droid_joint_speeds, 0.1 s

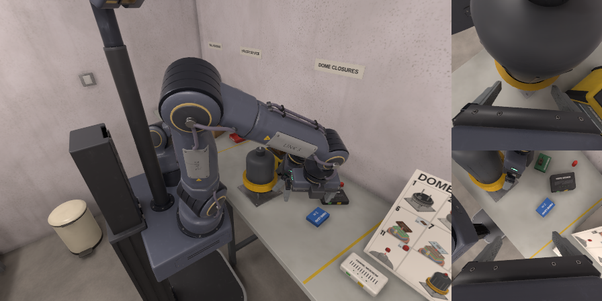R joints -15 -6 -42 117 -5 56 99, 328 -346 1067, 18 25 -95, 81 -59 0, 106. L joints -39 78 6 50 -20 95 5, 419 -127 940, -32 35 -88, 74 68 0, 106. Torso joints 573. Base. Camera -90 -644 1548, 40 74 -54, 86 -51 -7

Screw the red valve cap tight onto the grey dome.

[0.00, 0.00, -0.01, 0.00, 0.00, 0.00, -0.01, 0.03, 0.44, -0.22, -0.13, 0.20, 0.59, -0.23, 1.09, 0.04, -0.001, 0.000, 0.000, 0.00]
